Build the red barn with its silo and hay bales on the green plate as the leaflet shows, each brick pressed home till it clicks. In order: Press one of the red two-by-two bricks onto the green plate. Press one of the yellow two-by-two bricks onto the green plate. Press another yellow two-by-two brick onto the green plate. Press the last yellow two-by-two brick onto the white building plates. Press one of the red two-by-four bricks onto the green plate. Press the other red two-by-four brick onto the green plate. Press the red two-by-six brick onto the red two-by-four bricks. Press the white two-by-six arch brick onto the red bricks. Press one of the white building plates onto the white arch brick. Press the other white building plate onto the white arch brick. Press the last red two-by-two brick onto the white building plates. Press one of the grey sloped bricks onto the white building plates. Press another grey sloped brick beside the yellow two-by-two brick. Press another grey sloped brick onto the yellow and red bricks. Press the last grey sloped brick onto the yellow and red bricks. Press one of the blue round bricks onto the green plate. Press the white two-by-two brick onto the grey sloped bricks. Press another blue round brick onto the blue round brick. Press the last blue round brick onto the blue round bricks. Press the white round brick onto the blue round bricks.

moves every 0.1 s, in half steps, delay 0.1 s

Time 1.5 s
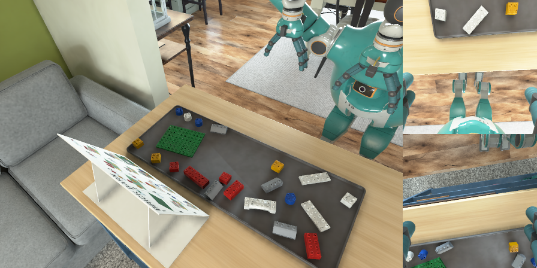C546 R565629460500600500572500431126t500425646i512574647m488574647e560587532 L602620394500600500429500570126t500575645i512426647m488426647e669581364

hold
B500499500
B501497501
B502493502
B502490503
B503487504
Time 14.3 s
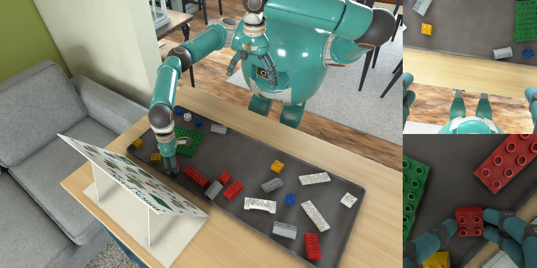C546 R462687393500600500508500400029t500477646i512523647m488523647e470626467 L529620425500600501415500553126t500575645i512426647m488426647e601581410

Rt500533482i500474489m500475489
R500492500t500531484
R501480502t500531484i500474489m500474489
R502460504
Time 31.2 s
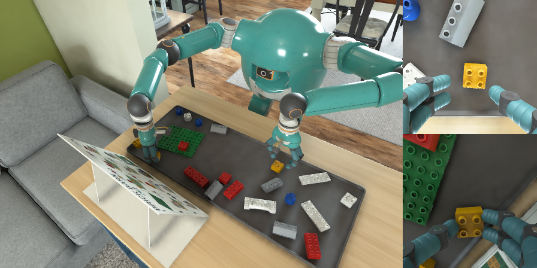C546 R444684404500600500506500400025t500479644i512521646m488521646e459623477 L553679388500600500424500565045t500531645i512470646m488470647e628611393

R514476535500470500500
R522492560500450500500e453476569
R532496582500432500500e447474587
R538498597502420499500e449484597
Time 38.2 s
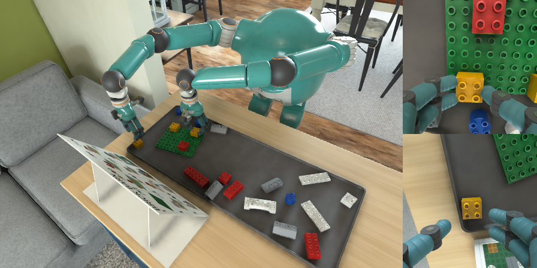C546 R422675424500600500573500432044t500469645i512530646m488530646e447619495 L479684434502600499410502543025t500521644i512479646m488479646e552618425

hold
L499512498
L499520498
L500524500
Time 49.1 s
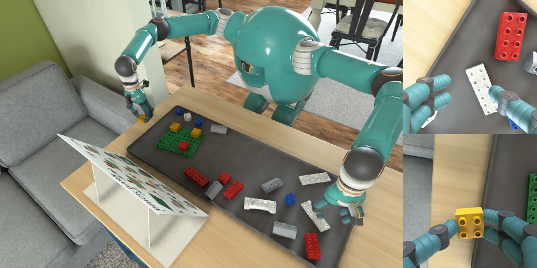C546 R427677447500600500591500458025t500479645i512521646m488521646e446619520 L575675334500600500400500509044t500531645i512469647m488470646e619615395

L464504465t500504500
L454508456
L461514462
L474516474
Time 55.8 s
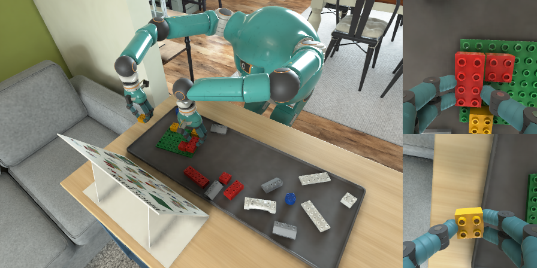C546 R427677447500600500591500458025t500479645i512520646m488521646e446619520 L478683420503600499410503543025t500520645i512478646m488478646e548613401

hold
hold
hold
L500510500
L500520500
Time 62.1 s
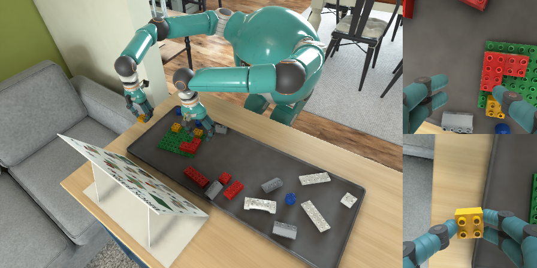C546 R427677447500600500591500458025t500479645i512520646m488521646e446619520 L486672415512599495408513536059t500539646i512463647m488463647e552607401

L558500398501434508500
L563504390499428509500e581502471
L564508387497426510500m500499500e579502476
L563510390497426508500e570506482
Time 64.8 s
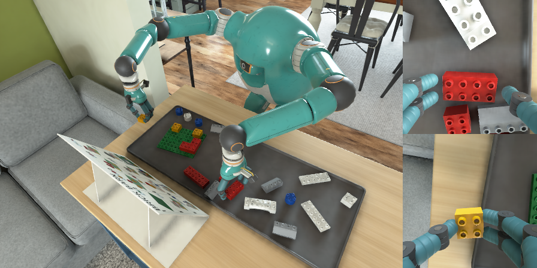C546 R427677447500600500591500458025t500479645i512520646m488521646e446619520 L510685367500600500426500433074t500546646i512455647m488455647e581614390

Rm500474487 L502504499t500496500i500504500m500505500
Lt500496500i500505500m500505500
L500502500t500496500m500505500
Lt500495500i500505500m500505500
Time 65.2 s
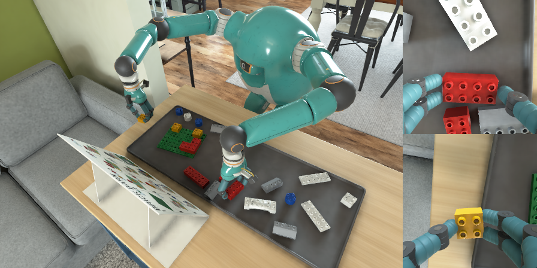C546 R427677447500600500591500458025t500478645i512520646m488521645e446619520 L510686367500600500426500433063t500541646i512460647m488461647e581614390

Lt500500499i500505500m500501500
Lt500494499i500504499m500504499
Lt500480496i500514497m500515497
Lt500467491i500523495m500524495
L499498498t500464488i500527493m500527493
L500490500t500464488i500528493m500529493
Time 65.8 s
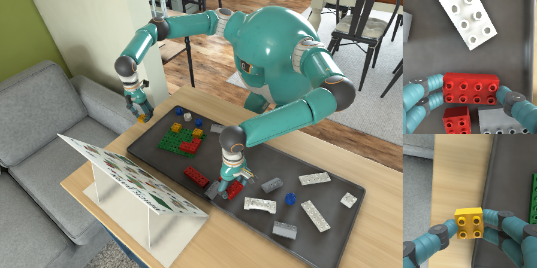C546 R427677447500600500591500458025t500478645i512520646m488521645e446619520 L510686367500600500426500433058t500538645i512463646m488463646e581615390

L500480500i500529493
L499466503
L492456507502498499500
L479464524502494499500e486480508
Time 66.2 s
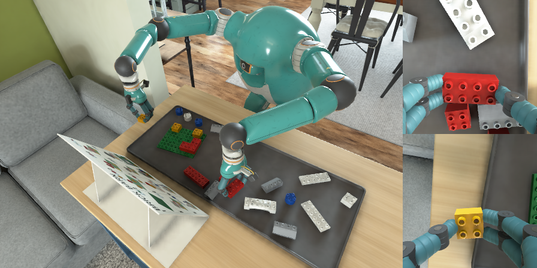C546 R427677447500600500591500458025t500478645i512520646m488521645e446619520 L510682367500600500426500433057t500537645i512463646m488463646e581613390

L462478544500492500500
L445486566498488501500
L430486583500484500500
L422486590499482498500
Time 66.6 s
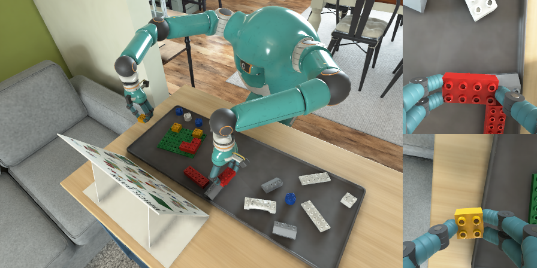C546 R427677447500600500591500458025t500478645i512520646m488521645e446619520 L503676376500600500430500428057t500537645i512463646m488463646e576610392

L421488593499482498500e426484526
L421490593500482500500e424484531
L421492593500480500500e424490536
L421498593500480500500e420494542
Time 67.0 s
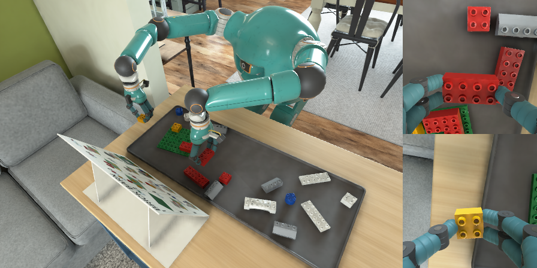C546 R427677447500600500591500458025t500478645i512520646m488521645e446619520 L486673396501600500440501420057t500537645i512463646m488463646e560607397

L422502590498482501500
L428506583498484501500
L437510573500486500500
L457516552501490502500
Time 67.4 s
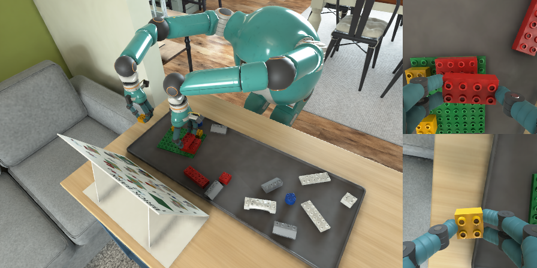C546 R427677447500600500591500458025t500478645i512520646m488521645e446619520 L468674418502600499453500412057t500537645i512463646m488463646e540607410

L474518530501494502500
L488512513
hold
L500500500500500500500
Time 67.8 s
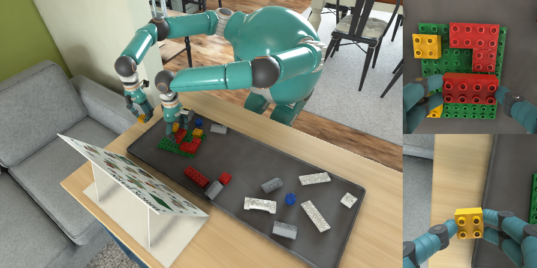C546 R427677447500600500591500458025t500478645i512520646m488521645e446619520 L463677424502600500457500410057t500537645i512463646m488463646e536609412

hold
hold
L496508500501498502500
L492516497
L495522498
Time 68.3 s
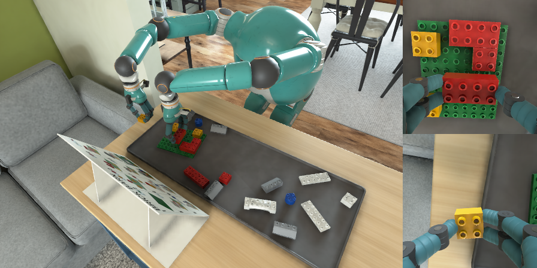C546 R427677447500600500591500458025t500478645i512520646m488521645e446619520 L463678424501600500458500409057t500537645i512463646m488463646e536610412

L497524499
L502522499
L504516498
L503512497
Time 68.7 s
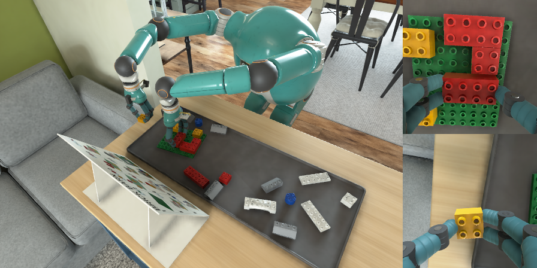C546 R427677447500600500591500458025t500478645i512520646m488521645e446619520 L463683424501600500458500409057t500537645i512463646m488463646e535612412

L504510498
L502506499
hold
hold
L502512499
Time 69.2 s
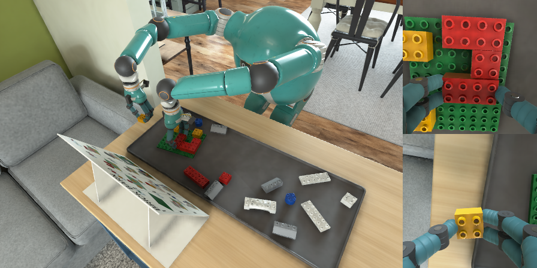C546 R427677447500600500591500458025t500478645i512520646m488521645e446619520 L463684424501600500458500409057t500537645i512463646m488463646e536612411

L502520499
L502528499
L502536499
L502538499
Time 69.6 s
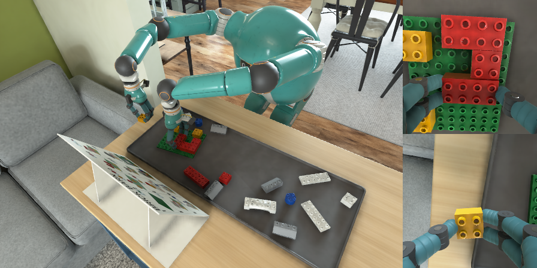C546 R428676448500600500591500458025t500478645i512520646m488521645e446619520 L463684424500600500458500409057t500537645i512463646m488463646e536613411

L502536499
L502536499501500497500
L502534499
L502526499
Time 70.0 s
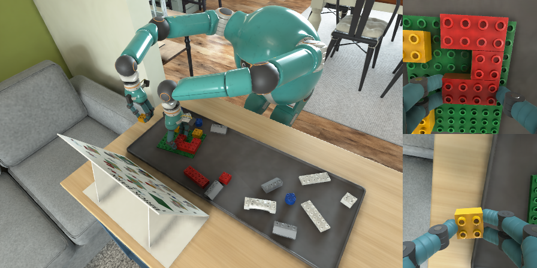C546 R428676448500600500591500458025t500478645i512520646m488521645e446619520 L463685424500600501458500409057t500537645i512463646m488463646e536613411

L502518499
Rt500530486m500475489 L502516499
hold
hold
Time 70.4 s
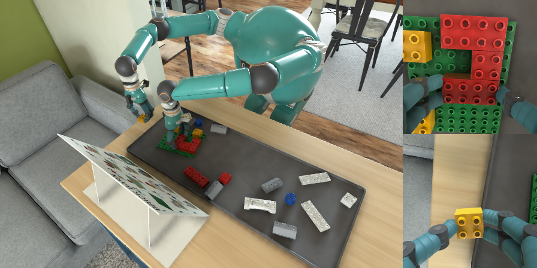C546 R427677447500600500591500458025t500478645i512520646m488521645e446619520 L463685424500600501458501409057t500537645i512463646m488464646e536613411

L502508499t500481496i500515498m500515498
L502500499t500499500i500501500m500501500
L500498500t500501500i500499500m500499500
L500494500t500502500i500497500m500497500
L500482500t500503500i500497500m500497500
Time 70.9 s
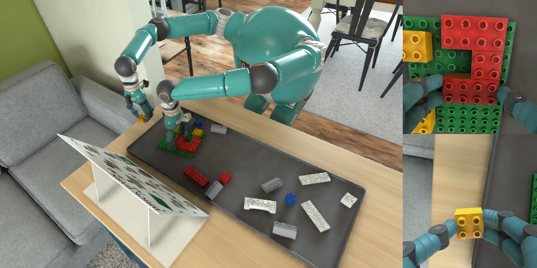C546 R427677447500600500591500458025t500478645i512520646m488521645e446619520 L463685424501600501458501409061t500540645i512462646m488462646e536613411

L500470500t500505500i500494500m500494500
L500466500t500505500
L500466500
L500478500i500499500
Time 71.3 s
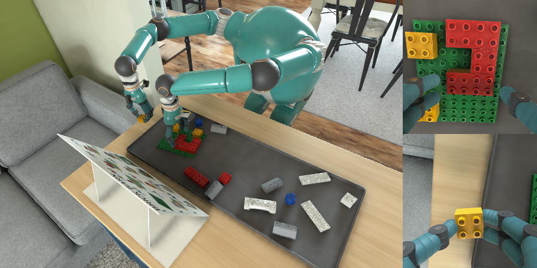C546 R427677447500600500591500458025t500478645i512520646m488521645e446619520 L463678423501600500458501409072t500545645i512456646m488456646e536610412

hold
hold
L505494487500502500500t500495500i500504500m500505500
L513486469500508500500i500505500
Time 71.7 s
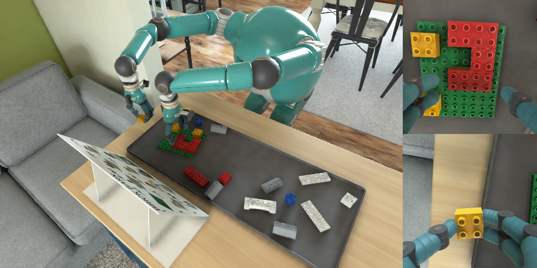C546 R427677447500600500591500458025t500478645i512520646m488521645e446619520 L463677423501600500458501409073t500545645i512456646m488456646e536609412

L526486437500514500500t500494500i500505500m500505500e531494476
L539492411500520500500t500495500i500505500m500505500e543496467
L547498392500526500500t500495500i500505500m500505500
L550502384500528500500i500505500m500505500
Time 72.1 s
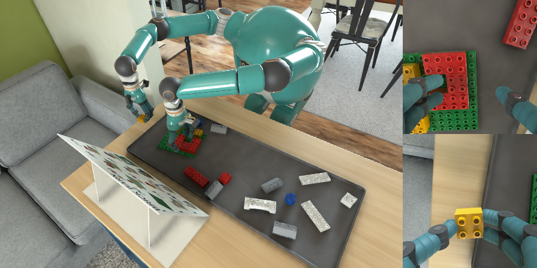C546 R427677447500600500591500458025t500478645i512520646m488521645e446619520 L469674408500600500447500415060t500539645i512462646m488462646e543608407

L548508390500526500500t500492500i500506500m500506500
L541512401500524500500t500498500i500502500m500502500
L531518429500518500500t500489499i500508499m500508499
L520520455498510501500t500502500i500499500m500499500
